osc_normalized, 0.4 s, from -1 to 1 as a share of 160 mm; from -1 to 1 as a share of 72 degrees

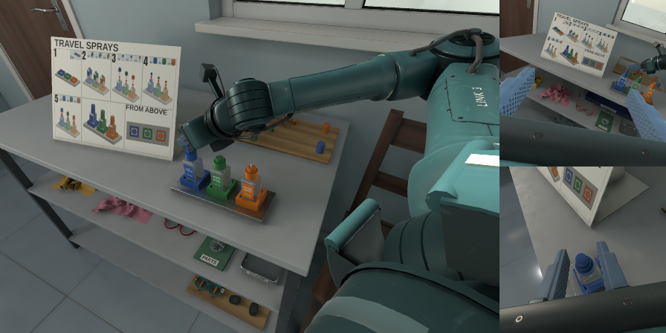R 505 -251 145, 79 11 -61, 13 -99 0, 34. L 343 312 284, 71 -70 -7, -70 -71 3, 110. Base. Head -41 40. Camera 93 -56 432, 57 -50 -64, -66 -75 0

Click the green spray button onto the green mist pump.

[0.018, -0.456, -0.015, -0.005, 0.013, -0.091, 0.38, 0.000, 0.000, 0.000, 0.000, 0.000, 0.000, -1.00, 0.000, 0.000, 0.000, 0.000, 0.000]
